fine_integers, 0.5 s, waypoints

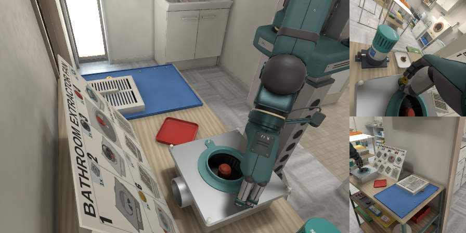R 573 399 100, 2 2 -100, 81 59 3, 27, tips 12 25 124, 22 66 125, 5 68 125. Base. Camera 837 544 496, -38 -67 -64, -89 45 5
57344,39880,10004,14208,27938,395,2689,1248,2523,12414,2158,6649,12525,496,6774,12491,0,0,0

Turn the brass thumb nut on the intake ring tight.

56930,40095,10132,1996,24718,-1188,2682,1474,2563,12416,2157,6739,12525,397,6773,12486,2,1,0
